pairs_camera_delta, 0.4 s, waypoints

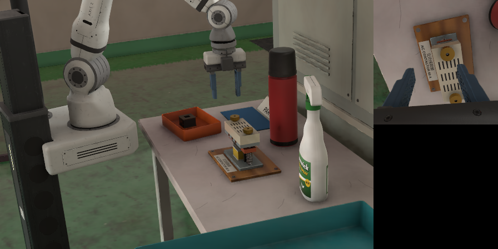R 112 -90 1768, 7 93 36, 99 -12 11, 57. Camera 1553, -8 -93 -36

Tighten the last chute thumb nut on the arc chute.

position x=-13 y=-7 z=-7 rotation rx=+0.0 ry=+0.1 rz=+0.3
